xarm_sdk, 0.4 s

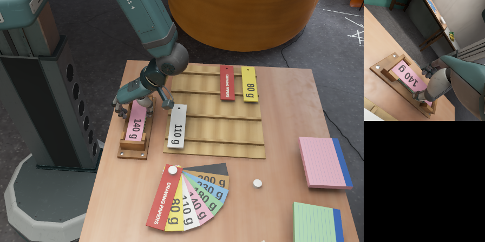R 141 411 881, -14 4 -99, 2 -100 -4, 54, tips 15 12 125, 21 81 125, 4 81 125. Base. Camera 754 577 1583, -65 -4 -76, -7 100 1
arm.set_servo_cartesian([140.8, 410.8, 881.0, -177.7, 8.3, 1.5])
arm.set_gripper_position(474)
arm.move_thumb(14.6, 12.2, 124.5)
arm.move_index(20.8, 80.6, 125.5)
arm.move_middle(4.0, 80.8, 125.5)
base.move(0.0, 0.0, 0.0)

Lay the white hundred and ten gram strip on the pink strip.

arm.set_servo_cartesian([141.3, 430.5, 922.3, -160.0, 16.5, 29.8])
arm.set_gripper_position(470)
arm.move_thumb(14.7, 12.3, 124.5)
arm.move_index(20.7, 80.9, 125.5)
arm.move_middle(4.1, 80.9, 125.7)
base.move(-0.1, 0.0, 0.0)
